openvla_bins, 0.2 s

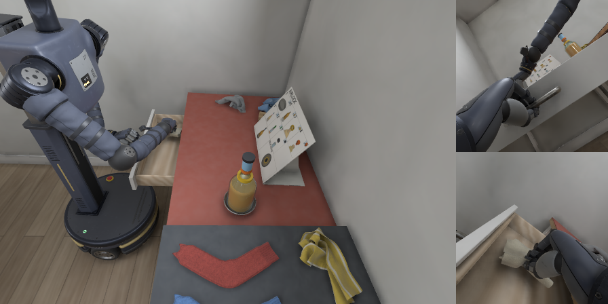R -344 -116 1330, -10 43 90, -1 -90 43, 0, tips 17 37 125, 21 51 126, 5 49 127, -12 47 121, -28 49 110. L -485 -40 1282, 80 51 32, -59 53 61, 0, tips 16 -41 124, 21 -50 125, 4 -40 122, -11 -44 120, -28 -48 109. Base. Camera 1572, 8 -72 -69

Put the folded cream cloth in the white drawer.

128 136 128 132 128 128 0 128 128 128 128 128 128 128 128 128 128 128 128 128 128 128 128 128 128 128 128 128 0 128 128 128 128 128 128 128 128 128 128 128 128 128 128 128 128 128 128
